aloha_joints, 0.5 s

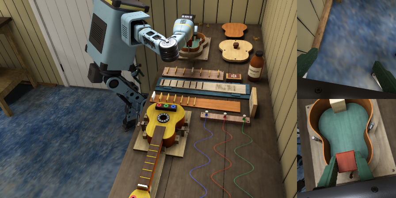R joints 106 96 -75 137 -82 63 -4, 379 -334 1009, 36 36 -86, 70 -71 0, 33. L joints 25 3 26 25 -111 35 49, 259 272 361, 38 -36 -85, -70 -72 -1, 110. Torso joints 423. Base. Camera -541 -1515 1825, 32 68 -66, 86 -51 -10
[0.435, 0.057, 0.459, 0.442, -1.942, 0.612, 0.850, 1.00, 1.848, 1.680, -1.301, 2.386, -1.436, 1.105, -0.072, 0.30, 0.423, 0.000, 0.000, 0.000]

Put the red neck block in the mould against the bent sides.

[0.435, 0.057, 0.459, 0.442, -1.941, 0.612, 0.849, 1.00, 1.732, 1.683, -1.397, 2.393, -1.581, 0.951, -0.074, 0.00, 0.423, 0.000, 0.000, 0.000]
